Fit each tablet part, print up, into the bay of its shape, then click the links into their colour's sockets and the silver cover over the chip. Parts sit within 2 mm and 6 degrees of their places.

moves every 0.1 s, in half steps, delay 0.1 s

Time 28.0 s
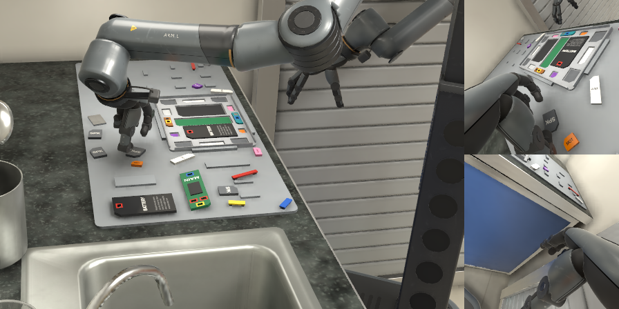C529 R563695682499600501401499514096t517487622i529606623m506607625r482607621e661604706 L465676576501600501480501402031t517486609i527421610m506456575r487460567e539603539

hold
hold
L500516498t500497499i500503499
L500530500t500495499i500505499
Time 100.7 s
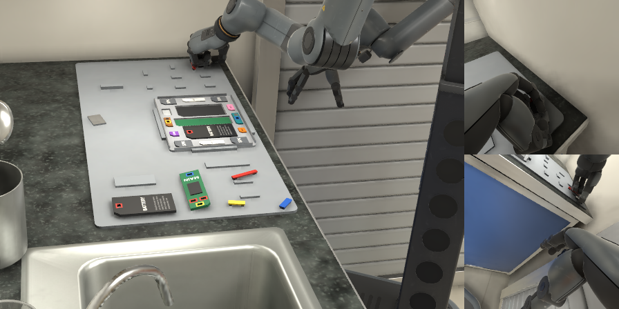C529 R563694682499600501401499514096t517487622i529606623m506607625r482607621e661604706 L497680697512589544599492488001t518469608i525445609m506456575r487460566e555626593

L498502498t500495499
L499496496t500499499i500501499e486498489
L496484483494498499500t500496498i500504498m500500498r500499498e472494479
L489474465484496500500t500496498i500505497m500500497r500500497e463492473
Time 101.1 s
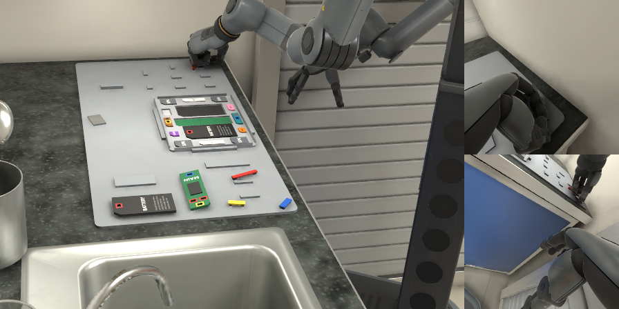C529 R563695682499600501401499514096t517487622i529606623m506607625r482607621e661604706 L497680697512589544599492488000t518465608i524449609m506456575r487460566e554626592

L484470441471492504500i500504498m500500497r500500497e448486464
L480472422462488506500t501496499m500500497r500500497e446484464
L476488413458486507500t501496499m500500497r500500497e467488474
L477504417459486508500m500500497r500500497e485492486
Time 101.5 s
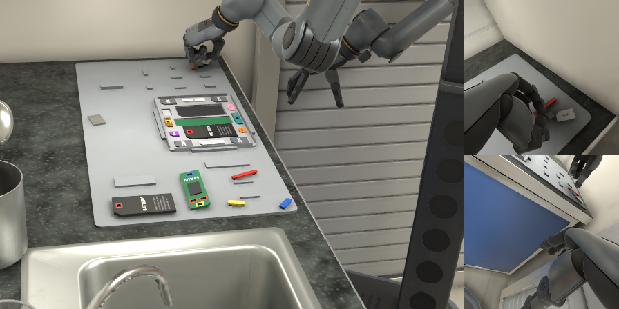C529 R563694682499600501401499514096t517487622i529606623m506607625r482607621e661604706 L493674682506597523600494498000t517463607i524452607m506456571r487460563e543623584

L483514437468490507500t500498500i500501500m500500497r500500497
L489520459478494506500t500499500m500500497r500499498
L496522481i500501500m500500499
L499518494r500499501
